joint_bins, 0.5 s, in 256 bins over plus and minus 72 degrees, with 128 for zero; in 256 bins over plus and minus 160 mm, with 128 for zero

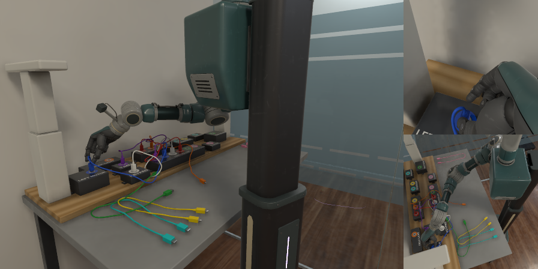R joints 51 -2 -81 84 25 -53 80, 454 326 117, -17 49 -86, 94 33 0, 13, tips 15 27 124, 15 67 126, 6 43 74, -10 40 66, -22 40 59. Torso joints 754. Base. Camera -465 428 402, 83 -51 -23, -53 -85 -1

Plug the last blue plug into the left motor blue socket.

128 128 128 128 128 128 128 11 128 132 128 129 121 127 128 128 128 128 128 128 128 128 128 128 128 128 128
